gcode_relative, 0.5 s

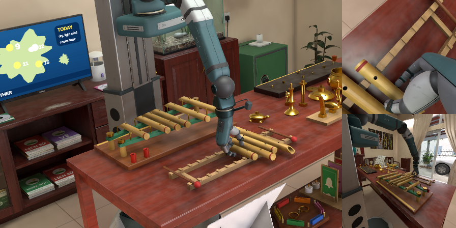R 591 -209 816, 16 58 -80, -21 -77 -60, 19, tips 15 23 125, 15 70 126, 6 43 74. Base. Camera 1426 -1499 1551, -61 70 -36, 77 63 -10

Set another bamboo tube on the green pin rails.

G91 G1 X0.0 Y0.0 Z0.0 A0.0 B0.0 C0.0 S6.0
M100 (thumb) 0.2 7.6 0.0
M100 (index) 0.7 -9.4 0.1
